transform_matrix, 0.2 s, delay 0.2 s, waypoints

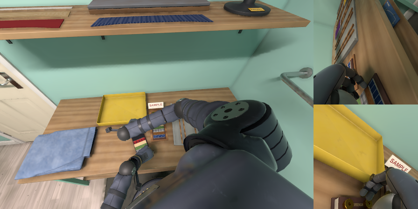R 473 -184 61, -1 -7 -100, 65 -75 5, 28, tips 15 25 125, 23 68 125, 6 68 125, -10 40 66, -21 39 59. L 316 -144 24, 48 -15 -86, 30 95 1, 35, tips 13 -12 125, 15 -81 125, 6 -43 74, -10 -40 66, -21 -39 60. Base. Head -42 52. Camera 105 -50 795, 46 -41 -79, -67 -74 0
right matrix: 0.756 0.655 -0.007 0.473 0.652 -0.754 -0.073 -0.184 -0.053 0.051 -0.997 0.061; gripper: 0.028; thumb: 0.015 0.025 0.125; index: 0.023 0.068 0.125; middle: 0.006 0.068 0.125; ring: -0.010 0.040 0.066; little: -0.021 0.039 0.059
left matrix: -0.821 0.302 0.484 0.316 0.264 0.953 -0.147 -0.144 -0.506 0.007 -0.863 0.024; gripper: 0.035; thumb: 0.013 -0.012 0.125; index: 0.015 -0.081 0.125; middle: 0.006 -0.043 0.074; ring: -0.010 -0.040 0.066; little: -0.021 -0.039 0.060
base: 0.000 0.000 0.000
head: -0.735 0.906

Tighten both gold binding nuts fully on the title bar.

right matrix: 0.541 0.841 0.013 0.482 0.839 -0.539 -0.073 -0.168 -0.054 0.050 -0.997 0.061; thumb: 0.015 0.025 0.124; index: 0.024 0.068 0.125; ring: -0.010 0.040 0.065
left matrix: -0.831 0.292 0.474 0.316 0.249 0.956 -0.153 -0.143 -0.498 -0.009 -0.867 0.018; gripper: 0.033; thumb: 0.023 -0.015 0.125; little: -0.021 -0.039 0.059
head: -0.723 0.903
